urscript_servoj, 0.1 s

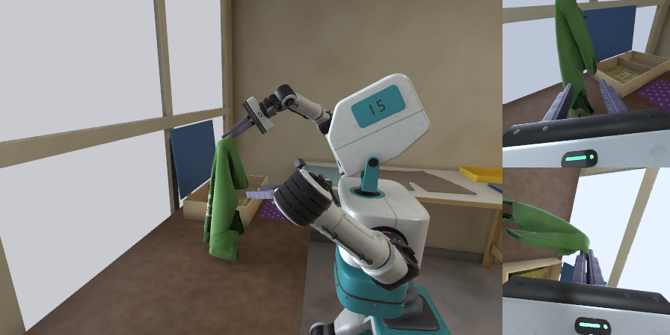R joints 155 26 -110 83 -75 71 -42, 552 -109 467, 81 11 -58, 57 8 82, 4. L joints 134 27 -97 139 -133 68 -74, 424 -45 288, 83 -49 -27, -50 -87 3, 60. Torso joints 203. Base. Camera 249 846 631, 21 -94 -27, -98 -22 0
servoj([2.6997, 0.4618, -1.9179, 1.4535, -1.3047, 1.2360, -0.7361]) # right
rq_move(246) # right
servoj([2.3372, 0.4761, -1.7006, 2.4205, -2.3148, 1.1938, -1.2969]) # left
rq_move(135) # left
set_torso([0.203])
set_base([0.000, 0.000, 0.0000])

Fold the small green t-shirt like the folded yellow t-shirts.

servoj([2.7000, 0.4628, -1.9181, 1.4561, -1.3055, 1.2343, -0.7327]) # right
rq_move(248) # right
servoj([2.3069, 0.3907, -1.7386, 2.4573, -2.5345, 1.2862, -1.1792]) # left
set_base([0.000, 0.000, -0.0002])
